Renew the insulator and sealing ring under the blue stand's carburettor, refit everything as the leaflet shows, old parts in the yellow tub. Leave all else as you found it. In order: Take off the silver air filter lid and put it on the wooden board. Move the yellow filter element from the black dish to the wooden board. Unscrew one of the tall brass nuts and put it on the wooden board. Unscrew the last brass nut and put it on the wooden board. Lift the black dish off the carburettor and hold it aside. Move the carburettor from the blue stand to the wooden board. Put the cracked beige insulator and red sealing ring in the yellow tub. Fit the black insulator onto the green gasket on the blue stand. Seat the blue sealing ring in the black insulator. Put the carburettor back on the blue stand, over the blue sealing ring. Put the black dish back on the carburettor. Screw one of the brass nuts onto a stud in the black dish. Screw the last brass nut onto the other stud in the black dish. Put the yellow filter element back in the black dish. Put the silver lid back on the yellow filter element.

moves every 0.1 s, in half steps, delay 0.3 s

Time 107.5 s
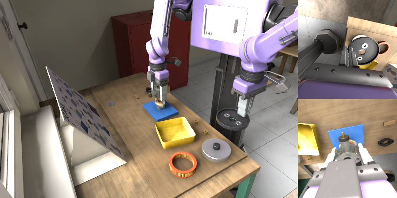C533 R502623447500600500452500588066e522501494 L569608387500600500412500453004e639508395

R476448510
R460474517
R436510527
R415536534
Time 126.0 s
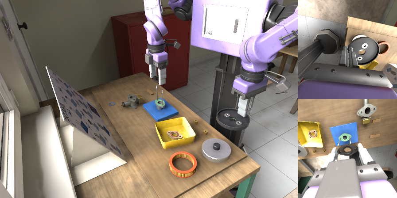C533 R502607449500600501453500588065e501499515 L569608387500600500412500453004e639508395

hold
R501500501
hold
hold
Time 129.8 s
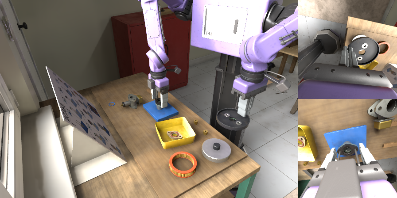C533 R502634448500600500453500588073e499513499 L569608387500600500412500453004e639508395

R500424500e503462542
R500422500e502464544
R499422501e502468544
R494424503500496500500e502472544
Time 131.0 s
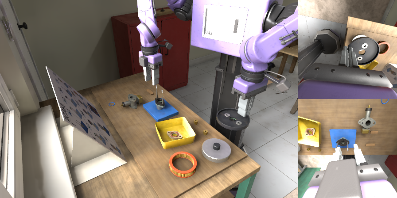C533 R493609450500600500433500575040e495503517 L569608387500600500412500453004e639508395

R403550533501426501500
R404550531499426501500
R403548530499426501500
R403548530499426501500
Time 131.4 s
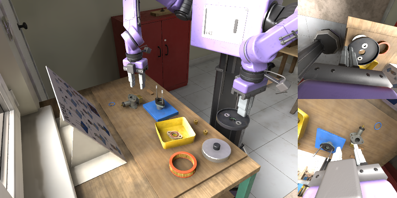C533 R477618456500600500408500540040e484514524 L569608387500600500412500453004e639508395

R401548531501426501500
R404548531501428501500e475566523
R412544529499434501500e479562521
R427542523499444501500e485554516
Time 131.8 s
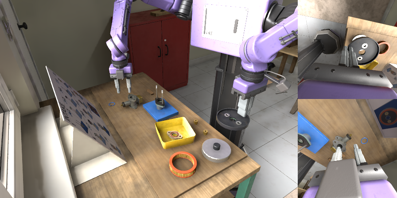C533 R460626461501600500400501497040e476525530 L569608387500600500412500453004e639508395

R449542517499460501500
R470540510499474501500
R486528503
hold
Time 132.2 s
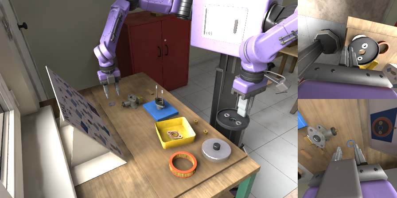C533 R446634466501600500408501460040e473536533 L569608387500600500412500453004e639508395

hold
hold
hold
R501510499
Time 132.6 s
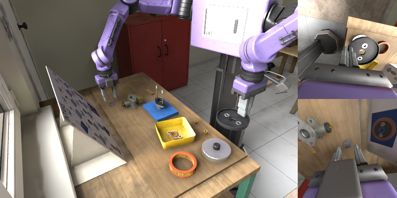C533 R443638467500600500412500453040e472540533 L569608387500600500412500453004e639508395

R506522497
R506532497
R504534499
R500534500
R500532500
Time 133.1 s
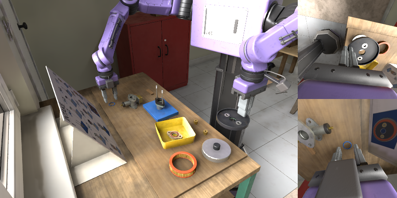C533 R443641466500600500412500453040e472541532 L569608387500600500412500453004e639508395

R500520500
hold
hold
hold
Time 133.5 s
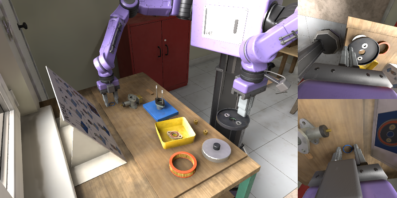C533 R443646466500600500412500453040e472544530 L569608387500600500412500453004e639508395

R500502500
hold
R500500500500500500500
R500500500500500500497
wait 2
R500500500500500500497
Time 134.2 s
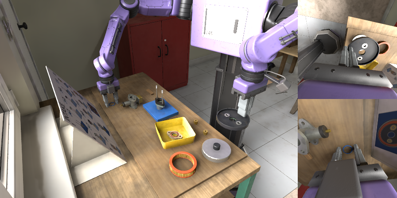C533 R443646466500600500412500453040e472544530 L569608387500600500412500453004e639508395

hold
R500500500500500500497
hold
hold
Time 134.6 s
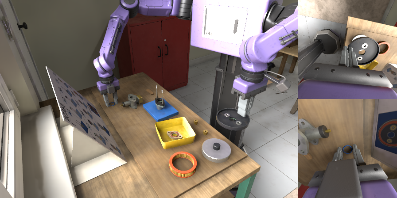C533 R443646466500600500412500453034e472544530 L569608387500600500412500453004e639508395

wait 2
R501482501
R504460499
R516434496e503464523
R530418490e506456525
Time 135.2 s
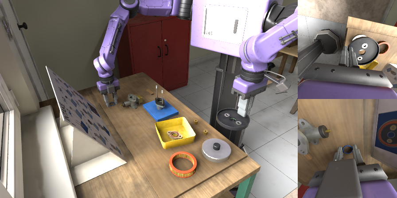C533 R443646466500600500412500453033e472544530 L569608387500600500412500453004e639508395

R555418484e509450520
R578426476e511450508
R600438470
R612446464
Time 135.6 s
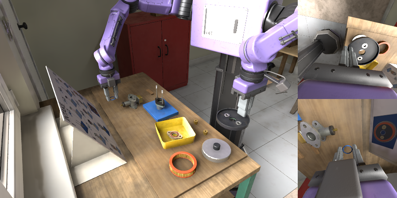C533 R446635465500600500412500453033e472539533 L569608387500600500412500453004e639508395

R619450463
R620452464e521454473
R620452464e523456469
R620454464e527458465
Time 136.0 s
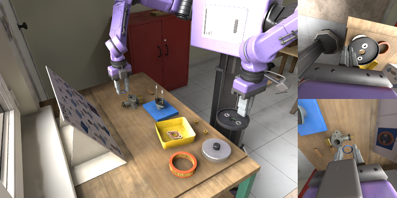C533 R463625460500600500412499453033e474530533 L569608387500600500412500453004e639508395

R617454464e530458459
R613456466
R599462471
R581474476
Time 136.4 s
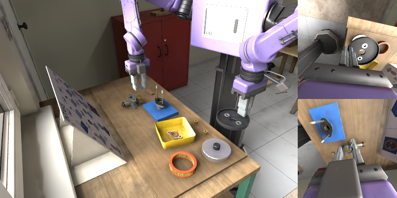C533 R483617453500600500412499453033e478522528 L569608387500600500412500453004e639508395

R555494484
R532512490
R516516496
hold
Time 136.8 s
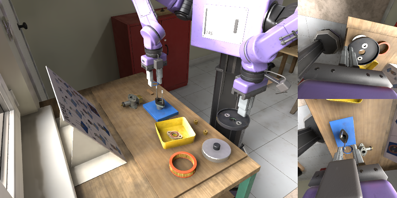C533 R500611448499600500412500453033e484515521 L569608387500600500412500453004e639508395

hold
hold
hold
R499520501
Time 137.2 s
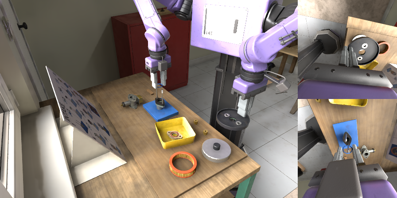C533 R503613448500600500412500453033e485515518 L569608387500600500412500453004e639508395

R497544500e491524486
R497566500e490534476
R500576500e490538470
R500574500e493536470
R501566501e494532475
